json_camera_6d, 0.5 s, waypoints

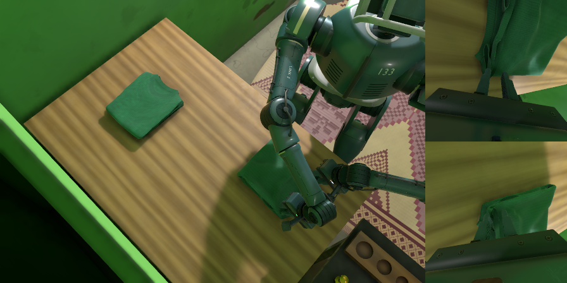R 241 222 1284, -31 11 94, -65 -75 -12, 24. L 357 122 1332, -32 11 94, -64 -76 -13, 24. Base. Camera 1304, 3 -41 -91
{"right": {"position": [0.241, 0.222, 1.284], "rotation": [-0.695, 0.651, -0.306, -0.649, -0.751, -0.123], "gripper": 0.024}, "left": {"position": [0.357, 0.122, 1.332], "rotation": [-0.698, 0.645, -0.312, -0.639, -0.757, -0.135], "gripper": 0.024}, "base": [0.000, 0.000, 0.000]}

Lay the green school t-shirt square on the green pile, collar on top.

{"right": {"position": [0.244, 0.216, 1.264], "rotation": [-0.697, 0.649, -0.306, -0.685, -0.729, 0.014], "gripper": 0.042}, "left": {"position": [0.361, 0.117, 1.313], "rotation": [-0.699, 0.644, -0.311, -0.681, -0.732, 0.013], "gripper": 0.042}, "base": [0.000, 0.000, 0.000]}
